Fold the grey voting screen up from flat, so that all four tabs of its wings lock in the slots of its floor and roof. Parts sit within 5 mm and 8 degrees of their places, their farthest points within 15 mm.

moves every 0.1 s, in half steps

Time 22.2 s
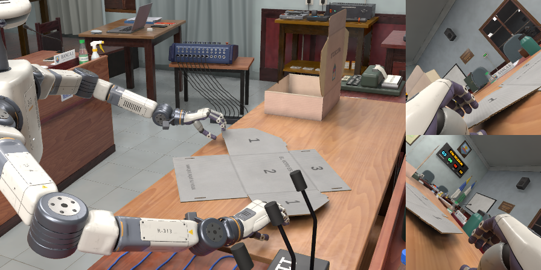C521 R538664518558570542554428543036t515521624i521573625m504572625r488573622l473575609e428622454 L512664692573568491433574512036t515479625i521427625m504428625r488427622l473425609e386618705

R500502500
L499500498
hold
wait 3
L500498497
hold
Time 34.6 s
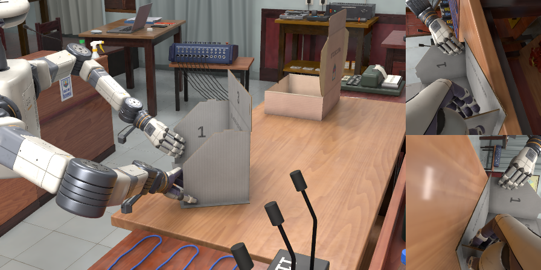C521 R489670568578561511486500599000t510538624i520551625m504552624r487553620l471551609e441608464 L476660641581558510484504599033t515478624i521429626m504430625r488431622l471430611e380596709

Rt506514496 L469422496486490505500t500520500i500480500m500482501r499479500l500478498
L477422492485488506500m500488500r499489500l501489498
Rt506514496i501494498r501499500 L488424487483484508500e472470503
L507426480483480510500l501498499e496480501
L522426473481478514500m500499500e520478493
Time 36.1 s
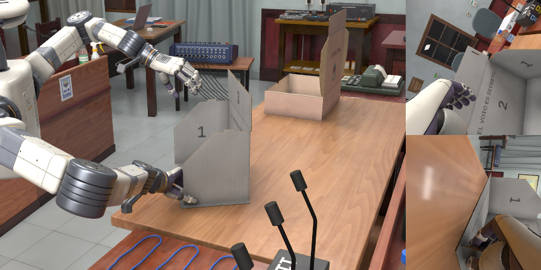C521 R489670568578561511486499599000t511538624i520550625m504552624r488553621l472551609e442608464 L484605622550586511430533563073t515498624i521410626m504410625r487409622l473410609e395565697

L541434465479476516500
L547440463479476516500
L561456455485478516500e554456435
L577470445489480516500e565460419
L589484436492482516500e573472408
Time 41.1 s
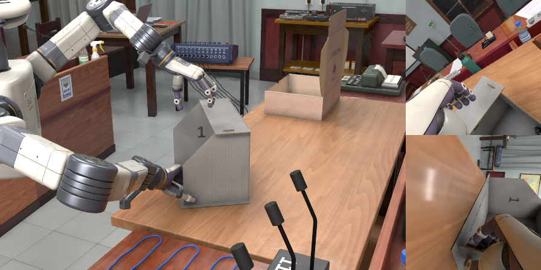C521 R487667567577563510486500599014t512531625i521559625m504560625r488560621l471561610e441604463 L491603585518598502404517522073t515498624i521410626m504409625r487409622l473409609e419547662

R435456493t502488500i500516500m500515501l501514499 L451484494e478480507
R423448490m500509500r499509500l501508499 L459494495e485488506
R426448491 L472498496e491492504
R451466494t501499500 L486500498
R480488497t501500500
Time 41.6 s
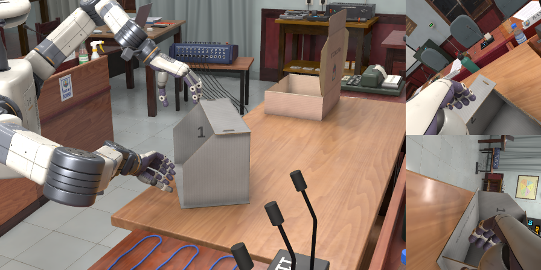C521 R471655565577563511486500599042t514518625i521575625m504575625r487576621l472578609e437599458 L482600584518598502404517522073t515498624i521410626m504409625r487409622l473409609e415544664

hold
hold
R500500500
hold
hold
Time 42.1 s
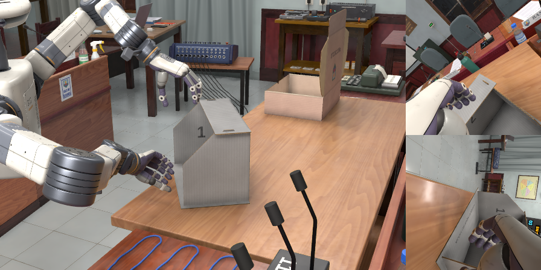C521 R471655565577563510486500599042t515519625i521575625m504575625r487576621l472578609e437598458 L482600584518598502404517522073t515498624i521410626m504409625r487409622l473409609e415544664

hold
hold
hold
hold
hold
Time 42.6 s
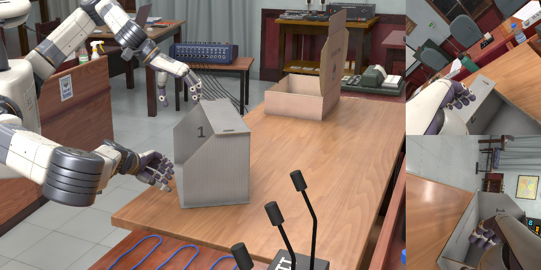C521 R471655565577563510486500599042t515519625i521575625m504575625r487576621l472578609e437598458 L482600584518598502404517522073t515498624i521410626m504409625r487409622l473409609e415544664

done
